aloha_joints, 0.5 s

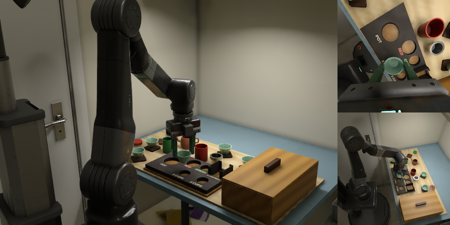R joints -27 19 108 1 53 -51, 404 101 103, 0 1 -100, 97 -23 0, 55. Torso joints 397. Base. Camera -339 -805 641, 57 76 -32, 79 -61 -3
[-0.463, 0.327, 1.876, 0.010, 0.932, -0.885, 0.50, 0.397, 0.000, 0.000, 0.000]

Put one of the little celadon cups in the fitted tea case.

[-0.438, 0.354, 1.935, -0.002, 0.852, -0.933, 0.44, 0.397, 0.000, 0.000, 0.000]
